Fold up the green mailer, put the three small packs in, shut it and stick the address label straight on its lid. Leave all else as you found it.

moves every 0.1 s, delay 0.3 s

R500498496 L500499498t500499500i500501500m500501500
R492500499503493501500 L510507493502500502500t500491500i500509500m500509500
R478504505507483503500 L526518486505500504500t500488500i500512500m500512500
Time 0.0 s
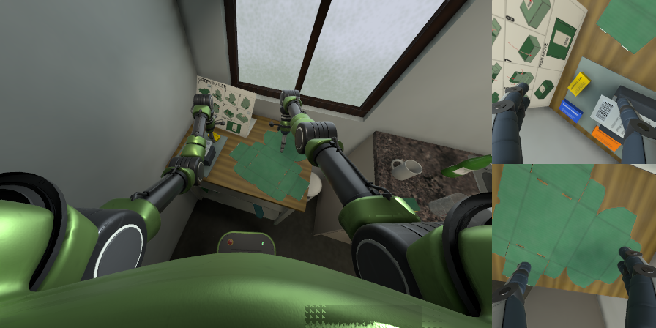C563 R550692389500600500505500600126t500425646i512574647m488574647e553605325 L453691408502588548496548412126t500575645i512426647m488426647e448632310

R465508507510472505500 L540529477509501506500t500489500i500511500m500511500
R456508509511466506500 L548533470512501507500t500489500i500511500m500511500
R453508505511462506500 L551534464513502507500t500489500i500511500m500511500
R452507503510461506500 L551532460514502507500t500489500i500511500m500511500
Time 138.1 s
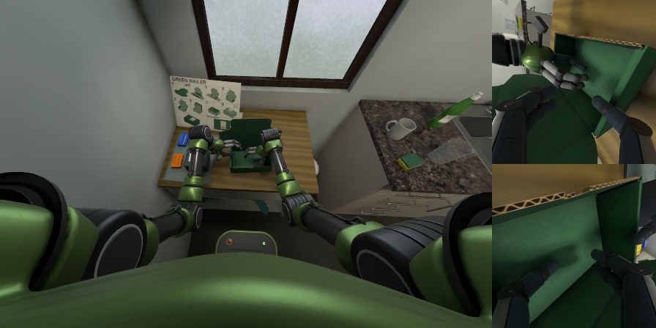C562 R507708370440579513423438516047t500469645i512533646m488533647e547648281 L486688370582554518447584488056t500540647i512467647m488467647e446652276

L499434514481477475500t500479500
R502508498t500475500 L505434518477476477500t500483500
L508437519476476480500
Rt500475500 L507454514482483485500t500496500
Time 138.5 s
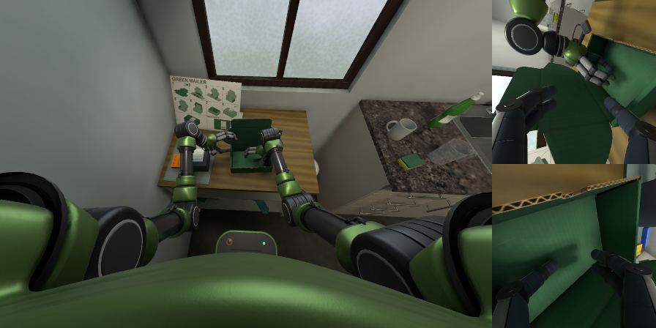C562 R508708369440579513423439516048t500468645i512533646m488533647e547648281 L482670371590533528474593474067t500552646i512467647m488467647e443652276

L504473508489490491500
Rt500474500
hold
hold
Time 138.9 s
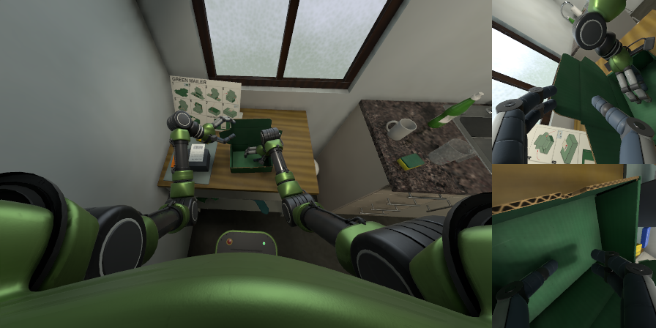C562 R508708369440579513423439516049t500467646i512533646m488533647e547648281 L484651377587522544503587450051t500535646i512467647m488467647e442651280

hold
Rt500474499 L501501509499500500500
Rt500473499 L501501518498500499500
L501501526496500498500
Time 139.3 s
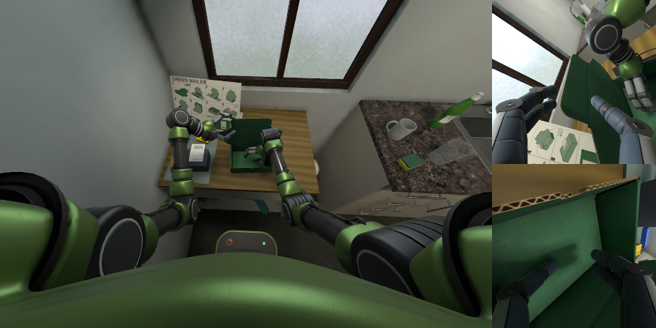C562 R508708369440579513423439516049t500467646i512533646m488533647e547648281 L484648378586521546508584447050t500534645i512467647m488467647e442650281

L501503528496500498500
L501510523496501498500
L501518516496501499500
L501524511497502499500
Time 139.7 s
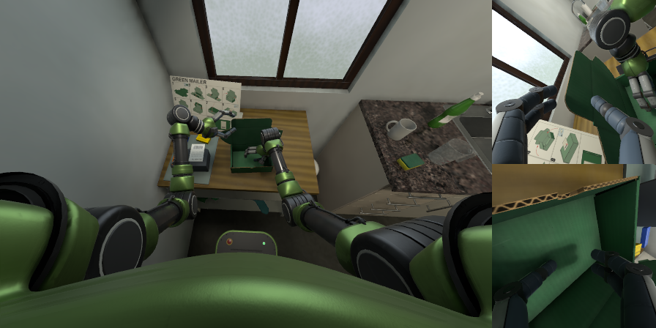C562 R508707370440579513423439516051t500465645i512533646m488533647e547648281 L484649383587521545509583445050t500534645i512467647m488467647e442649285

L501526509498502499500
Rt500476500 L503522510504506502500
L505516512510509505500
L507510515515512507500
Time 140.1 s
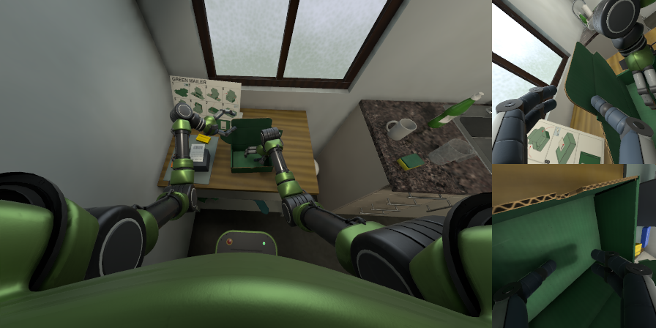C562 R508707370440579513422439516051t500465645i512533646m488533647e547648281 L484654388588521543510580441050t500534645i512467647m488467647e441646290

L508506515518513508500
L508506514519514508500
L507506511519514507500
Rt500477501 L507507510519514507500
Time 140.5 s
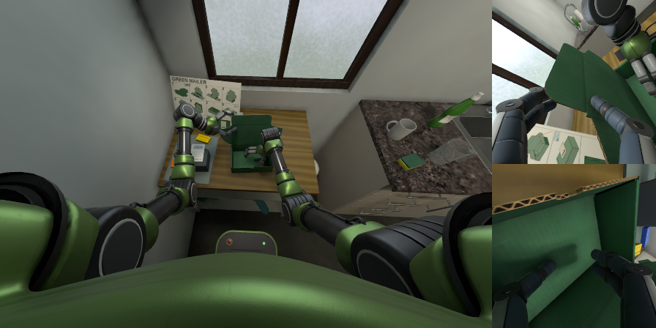C562 R508707370440579513422439516051t500465645i512533646m488533647e547648281 L485659392591520537501586449050t500534645i512467647m488467647e441644295

L506509509519513506500t500502501
Rt500478501 L506517509520510506500t500504501i500503500
L505525509518507506500i500504500
Rt500479500 L504531506509503503500t500507501i500505500
